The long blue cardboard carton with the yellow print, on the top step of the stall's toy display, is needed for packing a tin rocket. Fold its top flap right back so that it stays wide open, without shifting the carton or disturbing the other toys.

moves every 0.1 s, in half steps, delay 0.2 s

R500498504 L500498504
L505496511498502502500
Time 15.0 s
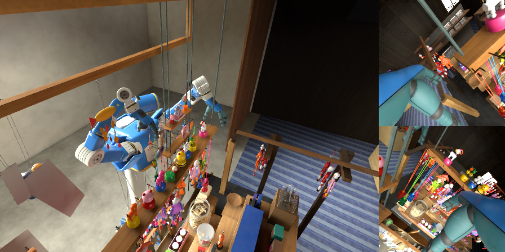C535 R447657459500600500587500451096t515488623i521606624m504606625e384665428 L536656492500600500413500549096t515512623i521394624m504394625e509657571

L514494519497502506500
L532488539495504514500
R499496506 L551486557490506519500
L565482579486508523500
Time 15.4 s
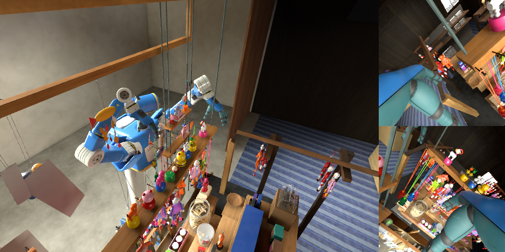C535 R447657458500600500587500451096t515488623i521606624m504606625e384665428 L537656493497600499413498550096t515512623i521394624m504394625e509658572

L571482593484510523500
L572482602482510520500
L570484603478508518500e515518548
L566484603477506514500e513514548
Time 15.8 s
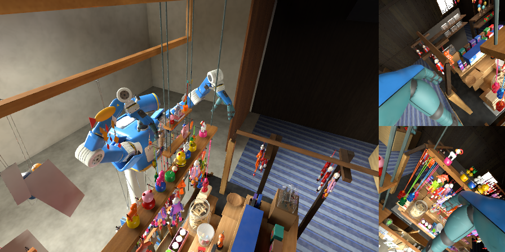C535 R448656458500600500587500451096t515488623i521606624m504606625e384665428 L550653508482598490417490556096t515512623i521394624m504394625e514662579

L564484603477504512500
L554486588479504508500
L542490566483502506500
L524494541492502503500
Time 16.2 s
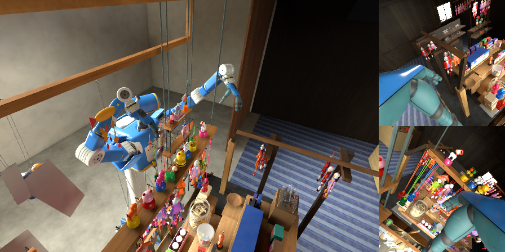C535 R448656459500600500587500451096t515488623i521606624m504606625e384665428 L563650528472593475421492560096t515512623i521394624m504394625e517665589

L508496517
hold
hold
hold
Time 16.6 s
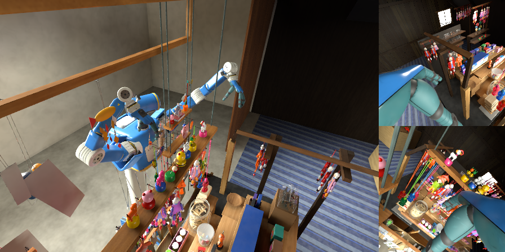C535 R448656459500600500587500451096t515488623i521606624m504606625e384665428 L568649535469590471422494562096t515512623i521394624m504394625e517666590

hold
hold
L496496504
hold
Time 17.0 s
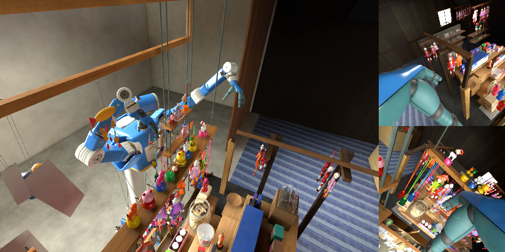C535 R448656459500600500587500451096t515488623i521606624m504606625e384665428 L568649535469591471422493562096t515512623i521394624m504394625e517666590

hold
L496496502
hold
hold
hold
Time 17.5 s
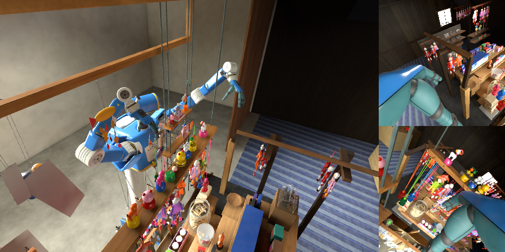C535 R448656459500600500587500451096t515488623i521606624m504606625e384665428 L568649535469591471422493562096t515512623i521394624m504394625e517666590

B497499502
B491498506
B483496511
B476494516
L481492506498500498500 B471493520
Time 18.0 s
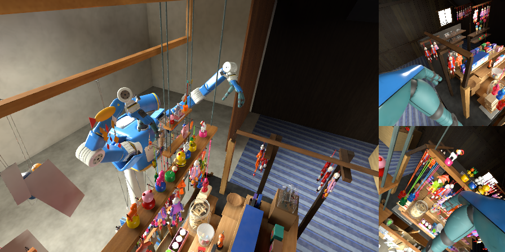C535 R448657459500600500588501452096t515488623i521606624m504606625e383665428 L567649536469591471421493561096t515512623i521394624m504394625e515666591

B465491524
B459490528
B453488532
L494496499 B449487535
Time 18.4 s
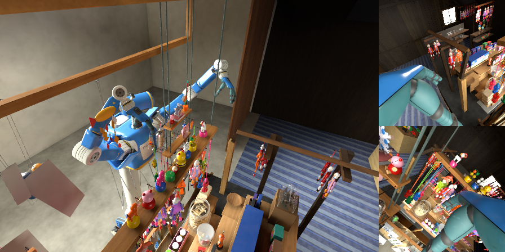C535 R439656466500600500590500457096t515488623i521606624m504606625e377665430 L554649550472591469418494557096t515512623i521394624m504394625e500666601

B445485538
B440484541
B438483542
B436483544
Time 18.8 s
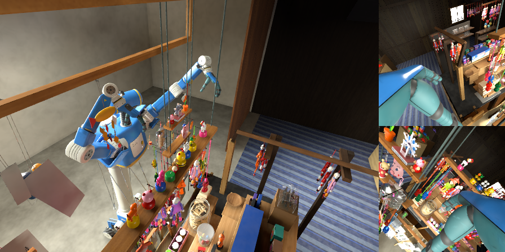C535 R426656475500600500594500467096t515488623i521606624m504606625e367665433 L531649571475590466412494547096t515512623i521394624m504394625e471666616

B433482546
B432481547
B431481548
B432481547
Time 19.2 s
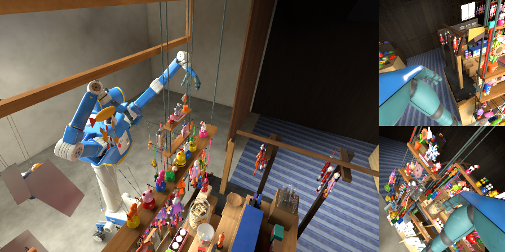C535 R406656484500600500598500480096t515488623i521606624m504606625e354665434 L497648593480591462407494535096t515512623i521394624m504394625e432666630

B432482546
B433482546
B436483544
B439483542
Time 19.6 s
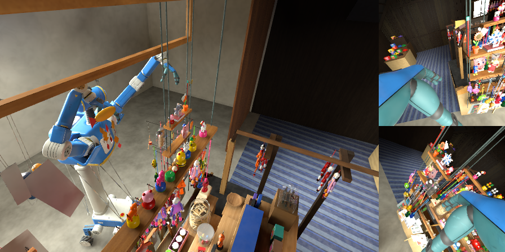C535 R384656490500600500600500495096t515488623i521606624m504606625e340665434 L458649612486591460402494521096t515512623i521394624m504394625e388666638

B441484541
B445485538
B450487534
B454488531
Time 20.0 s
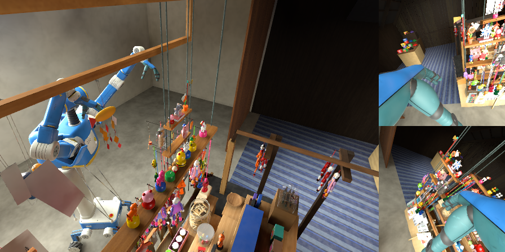C535 R363656494500600500600500508096t515488623i521606624m504606625e328665432 L420649624491591458400494508096t515512623i521394624m504394625e348666641

B459490528
B465491524
B471493520
B478495516
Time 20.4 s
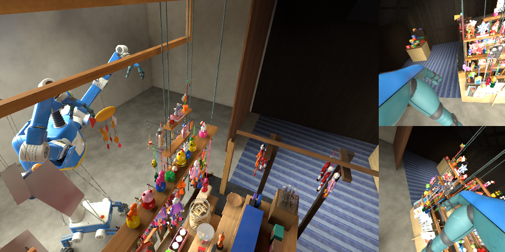C535 R347656493500600500598500518096t515488623i521606624m504606625e318665429 L391648629496591458400494498096t515512623i521394624m504394625e318666639

B484496511
B491497506
hold
hold
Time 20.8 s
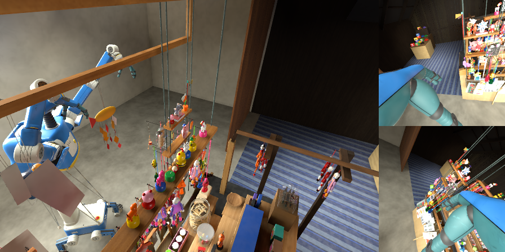C535 R339656493500600500597500523096t515488623i521606624m504606625e314665428 L377648630498591458400494493096t515512623i521394624m504394625e303666637

hold
hold
hold
hold
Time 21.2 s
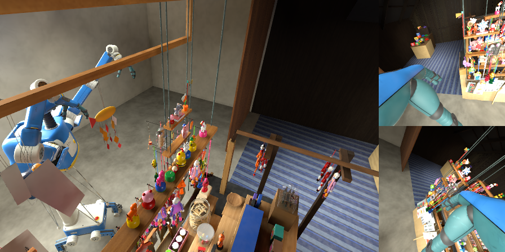C535 R340657493500600500597500523096t515488623i521606624m504606625e314665427 L377649630497591458400494493096t515512623i521394624m504394625e302666637

hold
hold
hold
hold
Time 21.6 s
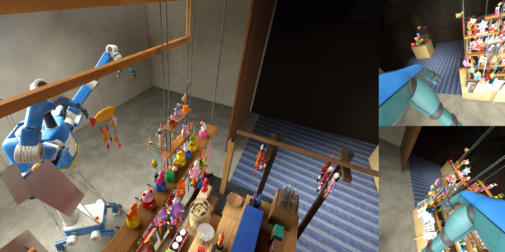C535 R339656493500600500597500523096t515488623i521606624m504606625e313665427 L376648631498591458400494493096t515512623i521394624m504394625e302666637

R498504500 L498504500e502506498
R496516500e500518500 L496516500e502518498
R494532499e500534500 L494532499e500536500
R496546500e500546498 L496546500e499550508
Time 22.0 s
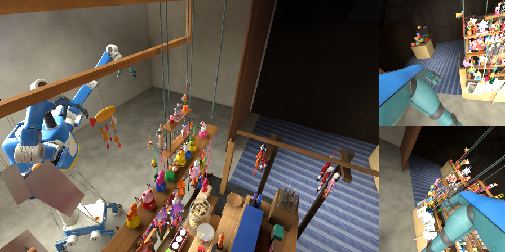C535 R340657493500600500597500523096t515488623i521606624m504606625e313665427 L377649631498591458400494493096t515512623i521394624m504394625e302666637

R498554500e501552494 L496554500e497556514
R498550500e500548496 L498550500e497552510
R498542500e502544500 L498542500e500544500
R496536498e502542502 L496536498e503540494
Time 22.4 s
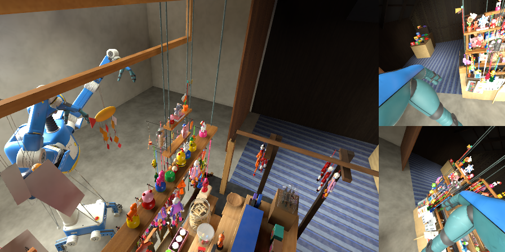C535 R339666493500600500597500523096t515488623i521606624m504606625e313674427 L376658631498591458400494493096t515512623i521394624m504394625e301675639

R496538498e502542502 L494538497e502542496
R496538498e500542502 L496538498e505540492
R496528500e501536506 L498526500e508530481
L498510498e508514483
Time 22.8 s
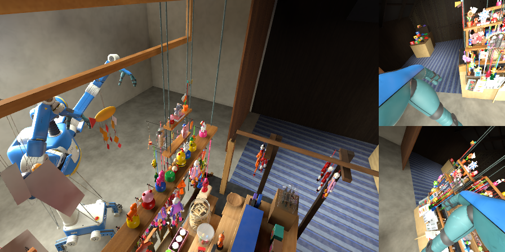C535 R340675493500600500597500523096t515488623i521606624m504606625e313683426 L376667631498591458400494493096t515512623i521394624m504394625e301684639

hold
hold
hold
hold
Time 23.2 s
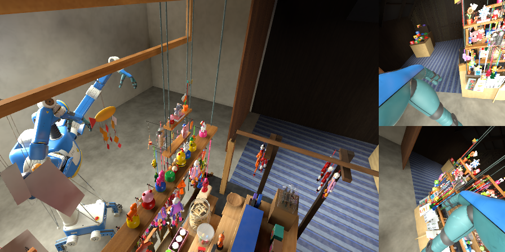C535 R340678493500600500597500523096t515488623i521606624m504606625e314687427 L377670631498591458400494493096t515512623i521394624m504394625e302688637

Rt504500500i500503499m500503500
Rt521512501i501512495m500513498
Rt520522502m500513498
Rt515538501 L496498500
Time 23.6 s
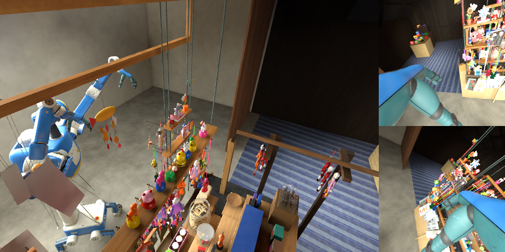C535 R339678493500600500597500523096t516488623i521606624m504607625e314687427 L376670631498591458400494493096t515512623i521394624m504394625e302688637

Rt508541497m500503499
Rt505540492
Rt504532489
Rt504520492
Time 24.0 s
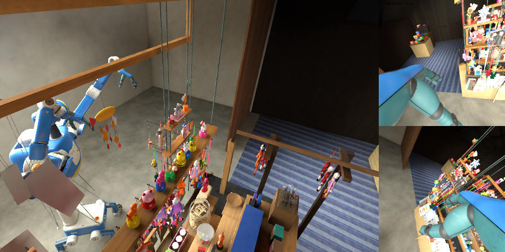C535 R340678493500600500597500523079t537524625i522616620m504620623e314687427 L377671631498591458400494493096t515512623i521394624m504394625e302688637

Rt504510495
Rt505504498
Rt509501496
Rt520502490
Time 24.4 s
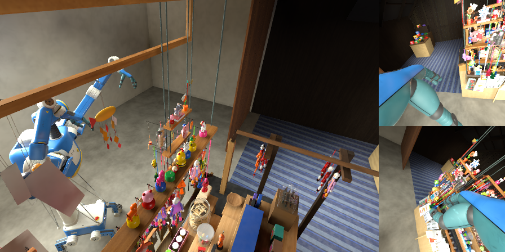C535 R339678493500600500597500523047t543555615i522616620m504620623e314687427 L377671631498591458400494493096t515512623i521394624m504394625e302688637

Rt522504488
Rt521505486
Rt519506484
Rt518506482
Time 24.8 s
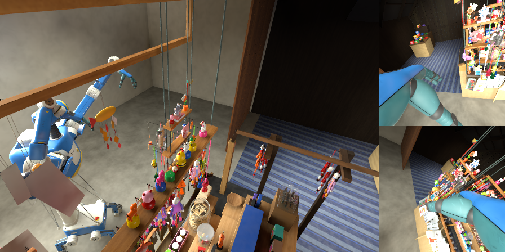C535 R339678493500600500597500523045t563558606i522616620m504620623e314687427 L376671631498591458400494493096t515512623i521394624m504394625e302688637

R496496500t515508480
Rt510509481
Rt505507487
Rt502504493
